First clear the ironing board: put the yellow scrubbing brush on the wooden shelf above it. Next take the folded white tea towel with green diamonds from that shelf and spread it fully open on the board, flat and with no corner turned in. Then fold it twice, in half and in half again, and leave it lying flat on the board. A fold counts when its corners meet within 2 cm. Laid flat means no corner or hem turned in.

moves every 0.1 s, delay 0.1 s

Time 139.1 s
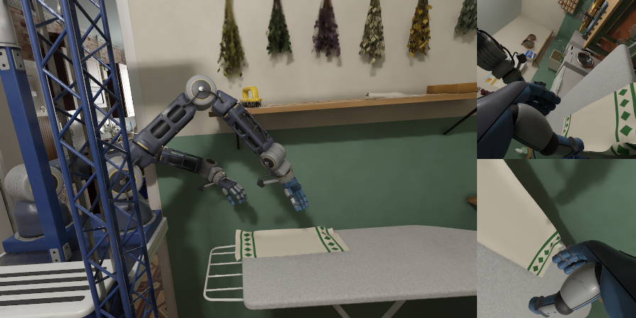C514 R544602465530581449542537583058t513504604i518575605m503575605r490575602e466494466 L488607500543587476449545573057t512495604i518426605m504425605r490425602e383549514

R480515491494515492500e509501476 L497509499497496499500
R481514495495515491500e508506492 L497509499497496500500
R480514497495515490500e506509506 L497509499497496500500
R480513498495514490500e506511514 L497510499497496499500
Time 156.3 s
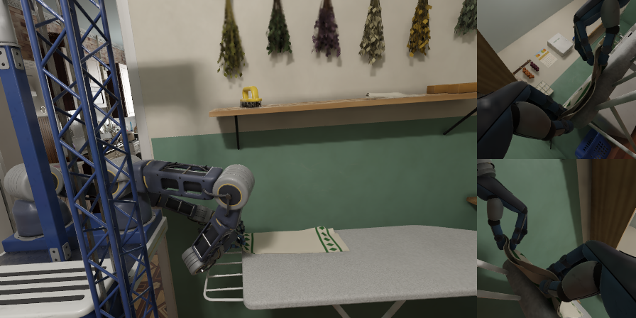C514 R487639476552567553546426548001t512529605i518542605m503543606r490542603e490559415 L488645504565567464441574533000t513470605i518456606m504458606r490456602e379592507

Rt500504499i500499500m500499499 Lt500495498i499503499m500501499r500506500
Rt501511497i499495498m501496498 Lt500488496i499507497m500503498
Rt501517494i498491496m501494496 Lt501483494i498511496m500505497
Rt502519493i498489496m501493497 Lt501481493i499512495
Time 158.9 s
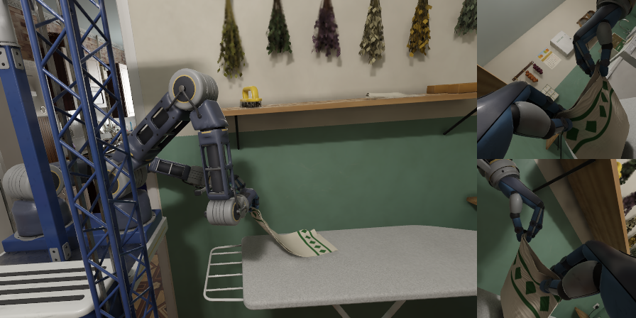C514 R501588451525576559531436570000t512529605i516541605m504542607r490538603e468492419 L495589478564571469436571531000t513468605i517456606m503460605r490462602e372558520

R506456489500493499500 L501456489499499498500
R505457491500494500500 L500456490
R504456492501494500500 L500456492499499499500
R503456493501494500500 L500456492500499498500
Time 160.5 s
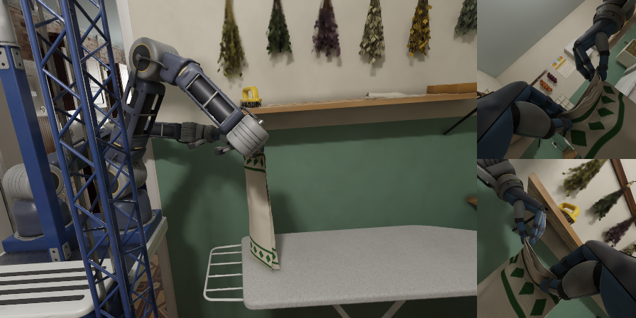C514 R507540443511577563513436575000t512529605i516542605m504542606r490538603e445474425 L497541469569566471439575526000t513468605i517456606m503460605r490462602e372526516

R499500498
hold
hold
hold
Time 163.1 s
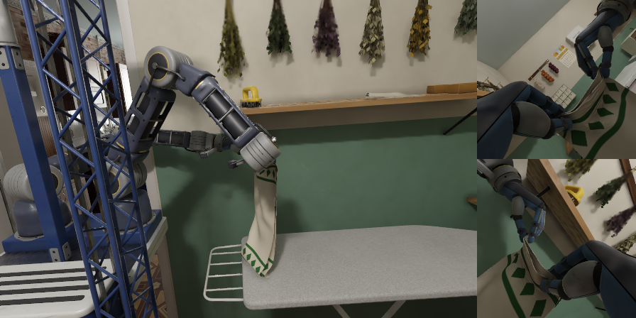C514 R518552448514577563518436574000t512529605i516542605m504542606r490538603e455480425 L508552473570568478435573521000t513468605i517456606m503460605r490462602e381535514

R527531509500505499500 L528531509501493502500e524526487
R526532509500504499500 L526532508500493502500e522524486
R524533508500504500500 L524533507500493501500
R523534508500505500500 L523533507501493501500
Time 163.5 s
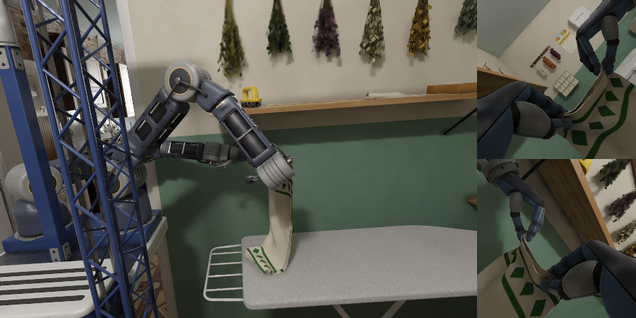C514 R530567452519577562522436573000t512529605i516541605m504542607r490538603e467490425 L520567478569571485430570514000t513468605i517456606m503460605r490462602e391546509

R520534507500504500500 L521534506501494502500
R517534506500503499500 L518534505501495502500
R514534504500503499500 L515534504500495501500
R512533504500503500500 L513533504500495501500
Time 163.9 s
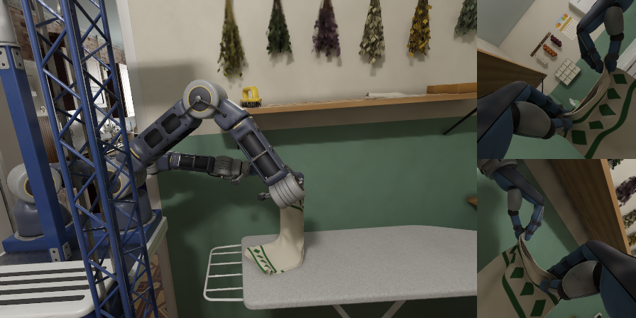C514 R541584457522577560527436572000t512529605i516541605m504542607r490538603e479505425 L531584482568573493427568508000t513468605i517456606m503460605r490462602e401561500

R510527503500503500500 L509527503501496501500
R507519502 L506519502
R502509501 L503509500500499500500
hold
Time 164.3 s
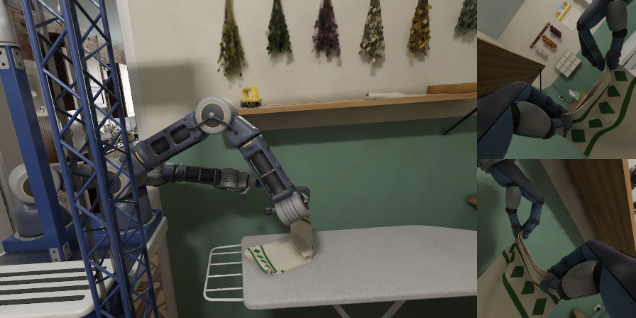C514 R545595458524577560529436571000t512529605i516541605m504542607r490538603e483512426 L535596484567574496426567505000t513468605i517456606m503460605r490462602e404567495

L499498499
hold
hold
hold
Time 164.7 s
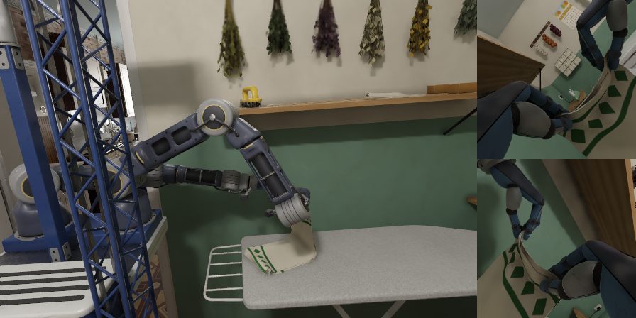C514 R545596458524577560529436571000t512529605i516541605m504542607r490538603e483512426 L535596484567574496426567504000t513468605i517456606m503460605r490462602e404567494

L498498499
R499498499 L498497499
hold
hold
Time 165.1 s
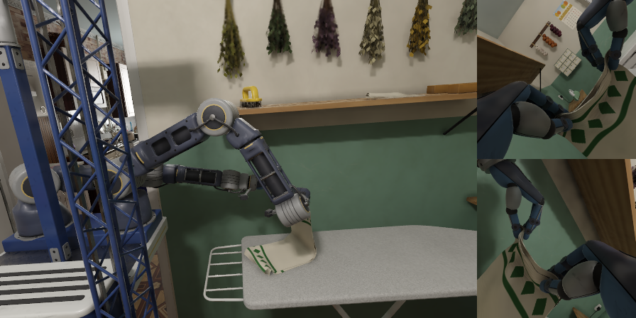C514 R545595458524577560529436571000t512529605i516541605m504542607r490538603e483512426 L535595484567574496426567504000t513468605i517456606m503460605r490462602e404567495

hold
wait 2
R499490499 L499490499
R499481499 L499481499
R499474499 L499474500
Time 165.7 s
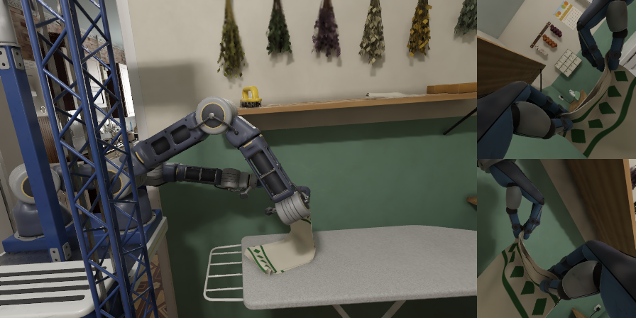C514 R545593458524577560529436571000t512529605i516541605m504542607r490538603e482511426 L535593484567574496426568504000t513468605i517456606m503460605r490462602e404566495

R500470499 L500470500
R500467500 L500467499500499500500
R500467500 L500467499e500478501
R500468499 L500468499e501477499
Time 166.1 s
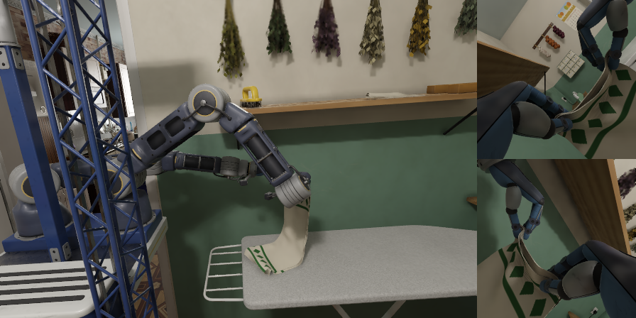C514 R545580459524577560529436571000t512529605i516541605m504542607r490538603e478503427 L535580484567574497426567503000t513468605i517456606m503460605r490462602e404555496

R500469499 L500468499e500473498
R500472499 L500472499501500499500e502473496
R500478499 L500478499e502480496
R499488499500501500500 L499487499
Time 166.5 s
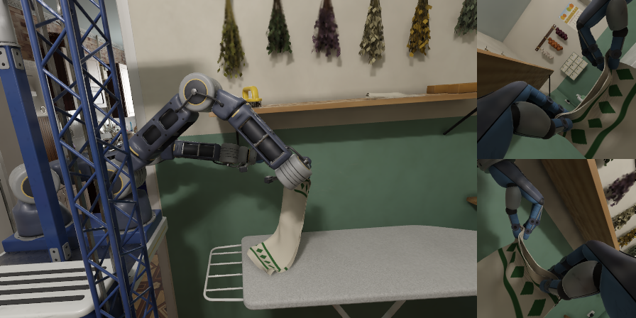C514 R546568459524577559529436571000t512529605i516541605m504542607r490538603e473496428 L536568484568573497427568504000t513468605i517456606m503460605r490462602e405544495

R499494499
R499499499
hold
hold
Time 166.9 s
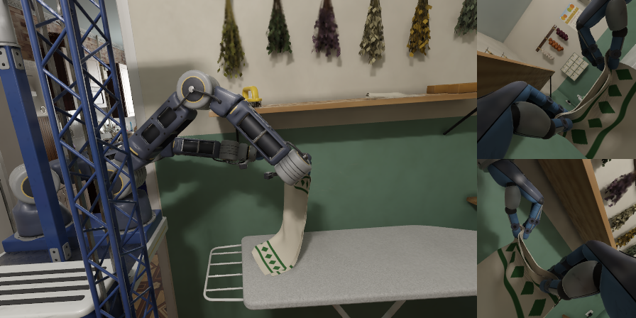C514 R546566459525577559530436571000t512529605i516541605m504542607r490538603e471494429 L536566484568573497427568504000t513468605i517456606m503460605r490462602e405542495

hold
L499499499
L499500499
hold
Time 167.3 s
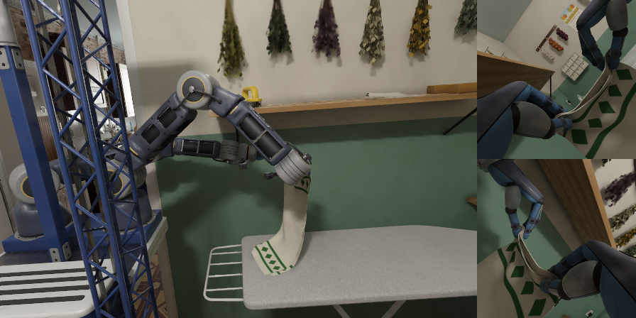C514 R546566459525577559530436571000t512529605i516541605m504542607r490538603e471494429 L536566485568573497427568504000t513468605i517456606m503460605r490462602e405542495

hold
hold
hold
hold
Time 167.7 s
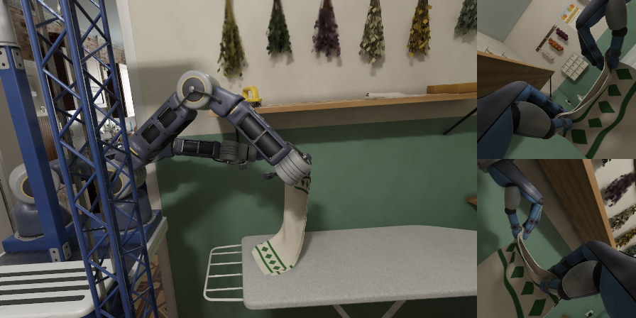C514 R546566459525577559530436571000t512529605i516541605m504542607r490538603e471494429 L536566485568573497427568504000t513468605i517456606m503460605r490462602e405542495

hold
hold
hold
R497497498500500501500 L497497498
R496495497500501503500 L495495497500500499500
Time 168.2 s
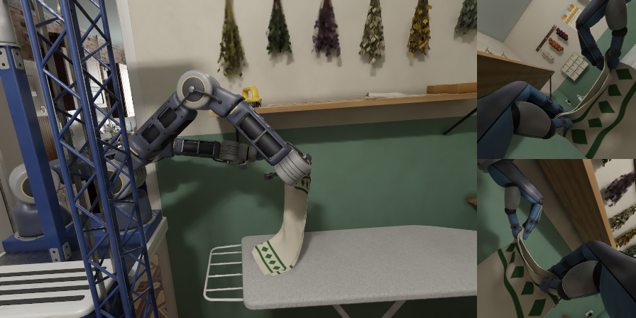C514 R546566459525577559530436571000t512529605i516541605m504542607r490538603e471494429 L536566485568573497427568504000t513468605i517456606m503460605r490462602e405542495

R494492496500502505500 L492492496500501498500
R492489495501503506500 L490491495499501498500
R490487494501504508500 L488488495499501497500
R489486494501505510500 L487487493500502497500
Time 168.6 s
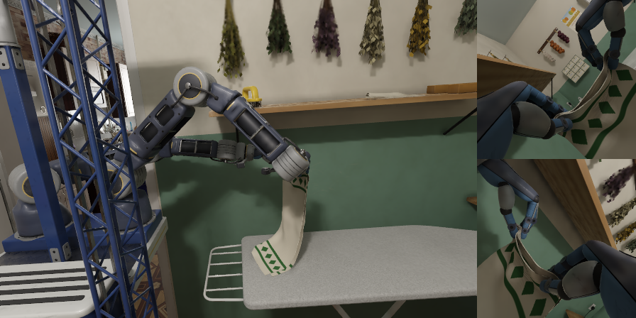C514 R544563457520578559538438569000t512529605i516541605m504542607r490538603e467490429 L533563483570572496428570504000t513468605i517456606m503460605r490462602e401544500

R488485494501505511500 L486486493500502497500
R488485493501505511500 L486486493500502497500
R488485492500505511500 L485486494500502496500
R487485492500505511500 L485486494499502496500
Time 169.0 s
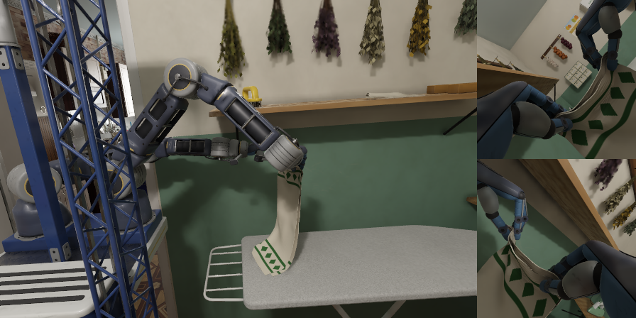C514 R539557455513580558551444566000t512529605i516541605m504542607r490538603e463485430 L528558481572569494431573506000t513468605i517456606m503460605r490462602e397544503

R487485493501505510500 L485486493499502497500
R488485493501504510500 L485486493500501497500
R487486492501504511500 L485487492500501497500e489506509
R486486492501505511500 L485487492500502497500e491506508
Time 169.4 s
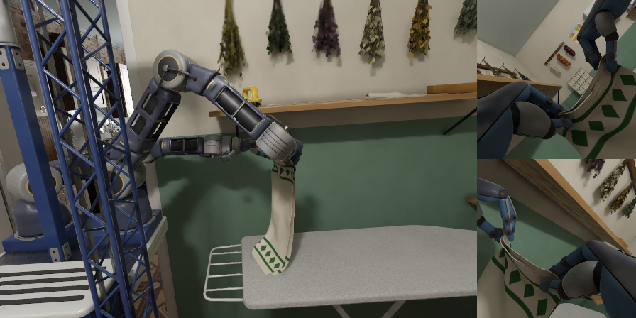C514 R534551452504581558564453561000t512529605i516541605m504542607r490538603e456480431 L522552478576565492435576507000t513468605i517456606m503460605r490462602e392546508

R486485492501505510500 L484487492500502497500
R486485492501504510500 L483487492499502497500
R485487492500504510500 L483488492
R485487492500504510500 L484488492500501498500
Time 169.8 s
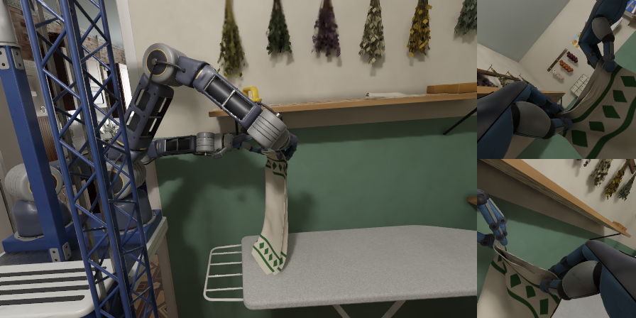C514 R528546449495581559575464556000t512529605i516541605m504542607r490538603e450476432 L516547475578562490439579508000t513468605i517456606m503460605r490462602e388548511

R485488492501505510500 L483488492500502497500
R485489492501505510500 L483490492
R484490492501504510500 L482491492500501498500
R483491491501504509500 L481492492500501498500e489506507
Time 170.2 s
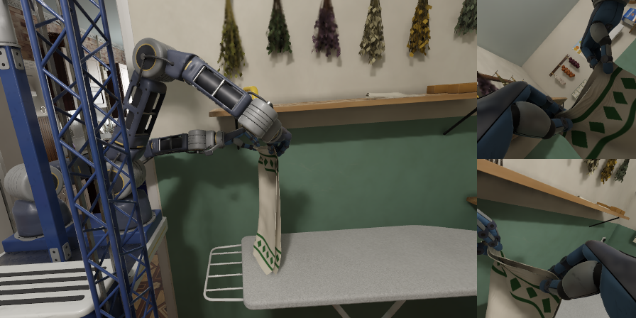C514 R521540446486579560584477549000t512530605i516542605m504542607r490538603e442472433 L508542472580559488442581509000t513468605i517456606m503460605r490462602e382548515

R480492491500504509500e484493498 L479493491e489507507
R478493490500503508500 L476493490e488502507
R477495489501503507500 L475495489
R477498490501503508500 L475498490
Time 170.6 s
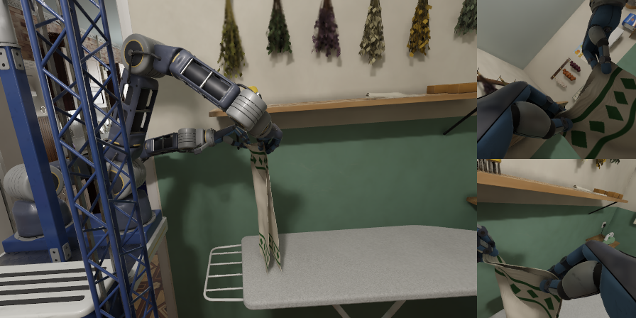C514 R512538442479576561589488544000t512530605i516542605m504542607r490538603e435469432 L499539468581558487443582509000t513468605i517456606m503460605r490462602e377550518

R477497490500503508500 L474497489
R477498490500503507500 L475498489
R478498490501503507500 L476498490e488503506
R480498491501503507500 L478498491
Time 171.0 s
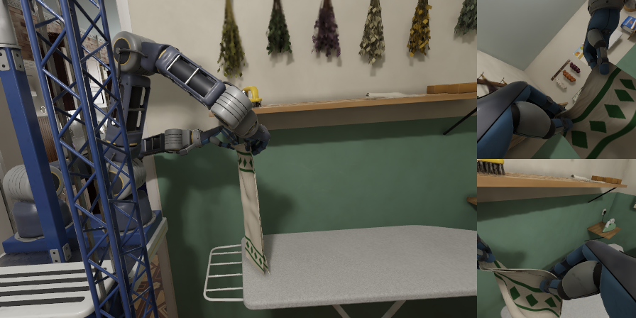C514 R503537439475574563591497540000t512530605i516542605m504542607r490538603e430467432 L489539464581558487443582509000t513468605i517456606m503460605r490462602e372550520

R484499493500502505500 L483499493
R489499494500502503500 L488499495
R494498496 L493498497
hold
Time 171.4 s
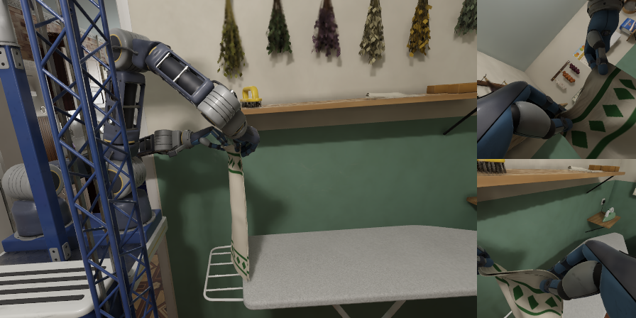C514 R496536436471571564593504537000t512530605i516542605m504542607r490538603e426465432 L482539461581558487443582509000t513468605i517456606m503460605r490462602e368550522

hold
hold
hold
hold
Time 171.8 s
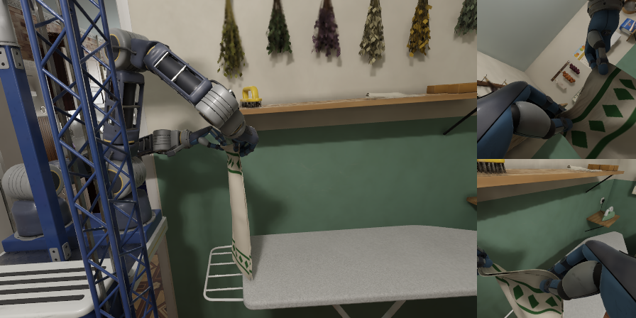C514 R496536436471571564593505536000t512530605i516542605m504542607r490538603e426465432 L481538461581558487443582509000t513468605i517456606m503460605r490462602e368550522

R500500498
hold
hold
hold
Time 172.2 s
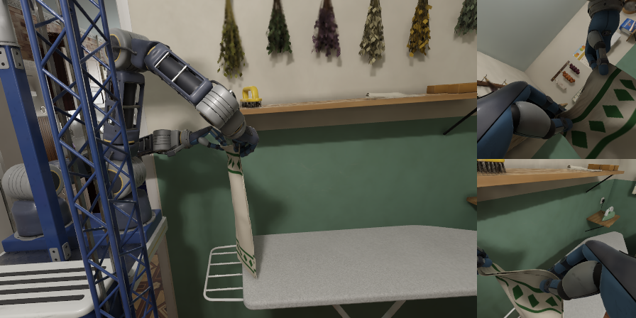C514 R496537436471571564593505536000t512530605i516542605m504542607r490538603e426465432 L481538461581558487443582509000t513468605i517456606m503460605r490462602e368550522

hold
hold
hold
hold
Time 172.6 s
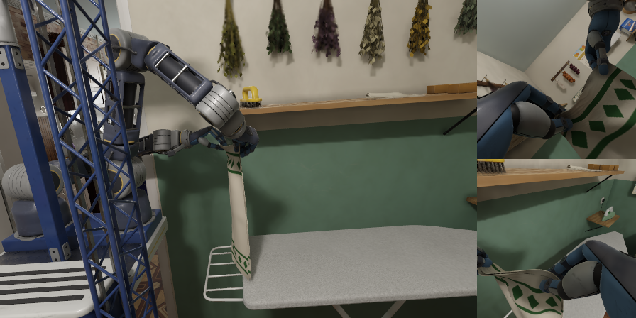C514 R496537436471571564593505536000t512530605i516542605m504542607r490538603e426465432 L481538461581558487443582509000t513468605i517456606m503460605r490462602e368550522

hold
hold
hold
hold
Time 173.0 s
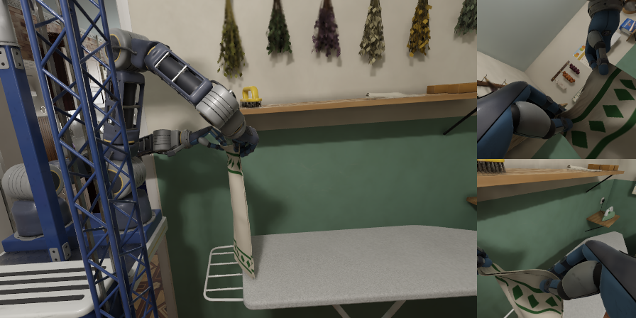C514 R496537436471571564593505536000t512530605i516542605m504542607r490538603e426465432 L481538461581558487443582509000t513468605i517456606m503460605r490462602e368550522

hold
hold
hold
hold
